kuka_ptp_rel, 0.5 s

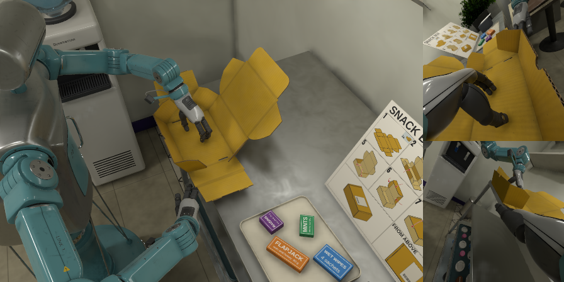R joints 49 79 -66 115 117 -29 -62, 417 -254 797, 11 23 -97, 41 87 26, 29, tips 55 104 74, 27 143 97, 5 153 103. L joints 70 25 -62 101 60 -70 6, 517 12 867, 0 0 -100, -51 86 -1, 58, tips 14 -8 124, 21 -82 125, 4 -80 125. Torso joints 229. Base. Camera 358 -879 1788, 16 66 -73, 94 -32 -8

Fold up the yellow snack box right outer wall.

R: PTP_REL {A1 11.66, A2 -5.92, A3 1.51, A4 -7.69, A5 2.95, A6 -16.73, A7 -1.01}
R: GRIP(29.6)
L: GRIP(43.0)
